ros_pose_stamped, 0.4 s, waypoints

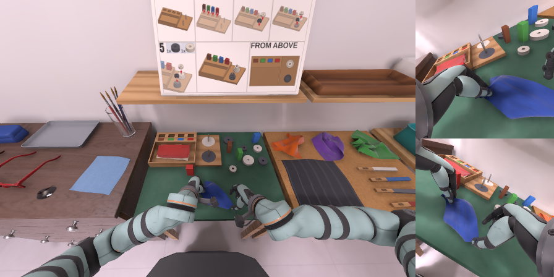R 351 -92 36, 0 37 -93, 100 1 0, 24, tips 13 14 105, 13 64 105, 5 37 62. L 391 19 25, 7 -33 -94, -97 -23 1, 0, tips 13 -36 105, 13 -48 105, 5 -38 53. Base. Head 0 37. Camera 179 -1 568, 66 0 -75, 0 -100 0
right_pose: {position: {x: 0.3506, y: -0.0919, z: 0.0357}, orientation: {x: -0.692, y: -0.697, z: -0.133, w: 0.132}}
right_gripper: {position: 0.0237}
right_thumb: {thumb_x: 0.0128, thumb_y: 0.0141, thumb_z: 0.1045}
right_index: {index_x: 0.0131, index_y: 0.0639, index_z: 0.1052}
right_middle: {middle_x: 0.0054, middle_y: 0.0368, middle_z: 0.0621}
left_pose: {position: {x: 0.3909, y: 0.0188, z: 0.0254}, orientation: {x: 0.771, y: -0.612, z: 0.133, w: 0.111}}
left_gripper: {position: 0.0000}
left_thumb: {thumb_x: 0.0132, thumb_y: -0.0364, thumb_z: 0.1055}
left_index: {index_x: 0.0133, index_y: -0.0479, index_z: 0.1054}
left_middle: {middle_x: 0.0052, middle_y: -0.0383, middle_z: 0.0526}
base: {forward: 0.0000, left: 0.0000, turn_left: 0.000}
head: {pan: -0.002, tilt: 0.650}

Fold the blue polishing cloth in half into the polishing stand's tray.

right_pose: {position: {x: 0.3559, y: -0.1087, z: 0.0592}, orientation: {x: -0.692, y: -0.697, z: -0.133, w: 0.132}}
right_gripper: {position: 0.0242}
right_thumb: {thumb_x: 0.0130, thumb_y: 0.0137, thumb_z: 0.1043}
right_index: {index_x: 0.0127, index_y: 0.0644, index_z: 0.1051}
right_middle: {middle_x: 0.0054, middle_y: 0.0370, middle_z: 0.0621}
left_pose: {position: {x: 0.3923, y: 0.0134, z: 0.0567}, orientation: {x: 0.774, y: -0.608, z: 0.137, w: 0.110}}
left_gripper: {position: 0.0003}
left_thumb: {thumb_x: 0.0141, thumb_y: -0.0520, thumb_z: 0.0998}
left_index: {index_x: 0.0152, index_y: -0.0352, index_z: 0.1003}
left_middle: {middle_x: 0.0052, middle_y: -0.0383, middle_z: 0.0524}
base: {forward: 0.0002, left: 0.0003, turn_left: 0.000}
head: {pan: -0.008, tilt: 0.650}
